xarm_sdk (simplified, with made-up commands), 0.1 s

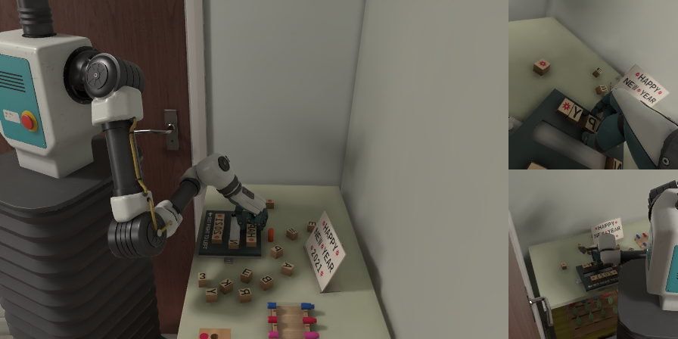R 270 -393 853, 1 0 -100, 44 -90 0, 23, tips 15 21 124, 15 74 125, 7 44 68, -10 41 61, -22 39 54. Base. Camera -671 -852 1583, 80 39 -46, 45 -89 2
arm.set_servo_cartesian([269.7, -393.1, 852.5, 180.0, -0.4, 26.2])
arm.set_gripper_position(205)
arm.move_thumb(14.8, 20.7, 124.2)
arm.move_index(15.0, 73.8, 125.4)
arm.move_middle(6.8, 44.0, 68.4)
arm.move_ring(-10.3, 40.6, 61.0)
arm.move_little(-21.5, 39.1, 54.5)
base.move(0.0, 0.0, 0.0)

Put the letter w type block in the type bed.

arm.set_servo_cartesian([269.8, -393.1, 857.4, 180.0, -0.5, 26.2])
arm.set_gripper_position(190)
arm.move_thumb(14.8, 21.8, 124.2)
arm.move_index(15.0, 72.2, 125.5)
arm.move_middle(5.8, 44.0, 73.8)
arm.move_ring(-10.3, 40.6, 65.3)
arm.move_little(-21.5, 39.7, 56.9)
base.move(0.1, 0.1, 0.0)
